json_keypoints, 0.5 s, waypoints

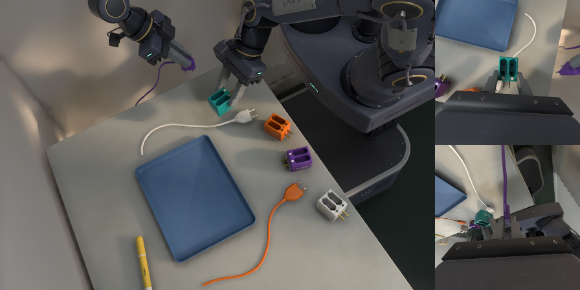R 474 -65 142, -50 27 -82, -47 -88 0, 12. L 425 47 97, 49 9 -87, 17 -99 -1, 39. Camera 636 601 955, -13 -46 -88, -89 45 -10
{"right": {"points": [534.3, -97.0, 240.7, 481.5, -50.3, 142.2, 466.3, -78.8, 142.2]}, "left": {"points": [366.2, 36.7, 200.7, 430.3, 18.1, 96.7, 420.4, 76.7, 97.0]}}

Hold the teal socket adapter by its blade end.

{"right": {"points": [523.1, -92.5, 236.6, 467.6, -51.0, 138.1, 458.0, -69.0, 138.1]}, "left": {"points": [346.7, -10.4, 172.2, 388.4, -59.9, 68.1, 410.9, -15.9, 67.9]}}
